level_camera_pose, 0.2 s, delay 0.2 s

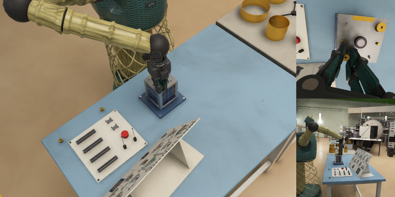R -31 1007 764, 0 100 0, 89 0 46, 13. Base. Camera 2056, -7 82 57, 100 8 0
R492752441500600500589500546013 B500500500

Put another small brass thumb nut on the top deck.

R492753441500600500600500499000
